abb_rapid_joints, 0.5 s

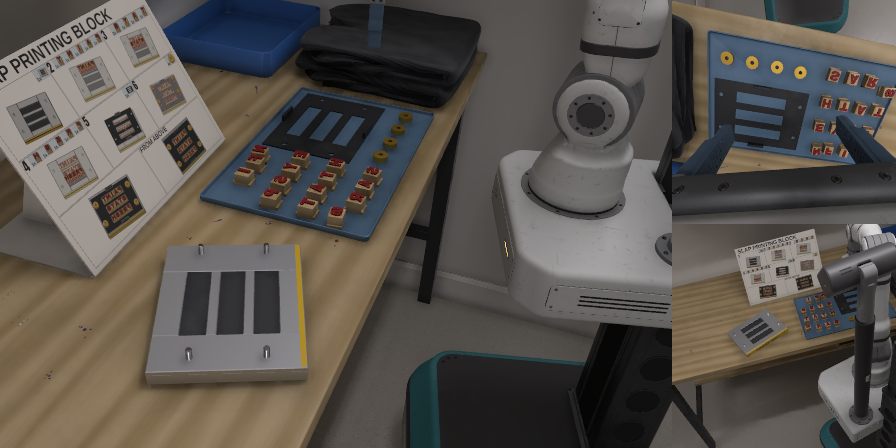R joints 24 -1 120 0 61 -24, 402 -151 236, 0 0 -100, 0 100 0, 110. Torso joints 434. Camera 397 988 655, 4 -81 -59, -100 -8 5
MoveAbsJ [23.8,-0.9,119.8,0.0,61.1,-23.8], vmax, fine, tool0;
g_MoveTo 110.0;
Set_torso [434.0];

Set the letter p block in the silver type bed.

MoveAbsJ [19.7,1.0,120.6,0.0,58.3,-27.4], vmax, fine, tool0;
g_MoveTo 64.0;
